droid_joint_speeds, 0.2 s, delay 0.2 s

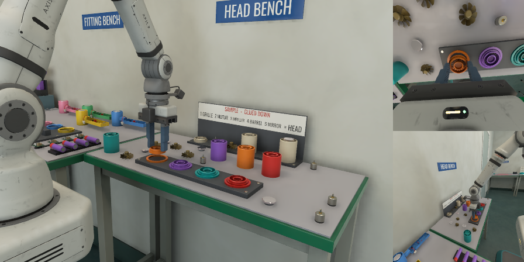R joints -6 22 124 0 34 6, 478 44 55, -1 0 -100, 0 -100 0, 42. Torso joints 418. Camera -137 -569 315, 77 59 -24, 61 -79 2

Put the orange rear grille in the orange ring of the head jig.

[0.00, 0.08, 0.04, 0.00, -0.11, 0.00, 0.70, 0.000]
